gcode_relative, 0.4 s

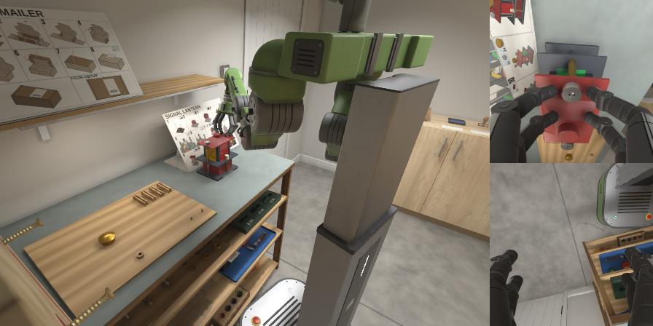R 164 -464 89, 0 0 -100, 0 100 0, 126, tips 18 -74 147, 18 74 147, -18 74 147, -18 -74 147. L 588 -20 186, -8 28 -96, -96 -29 0, 33, tips 18 24 146, 18 -25 147, -18 -24 146, -18 25 146. Base. Camera -325 650 635, 66 -58 -48, -65 -76 3

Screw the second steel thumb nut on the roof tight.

T2 G91 G1 X-1.2 Y0.8 Z-0.1 A0.1 B0.5 C0.0 S21.9
T2 M100 (thumb) 0.0 -5.3 -0.1
T2 M100 (index) 0.0 6.9 -0.6
T2 M100 (middle) 0.0 4.5 0.2
T2 M100 (ring) 0.0 -5.5 0.0
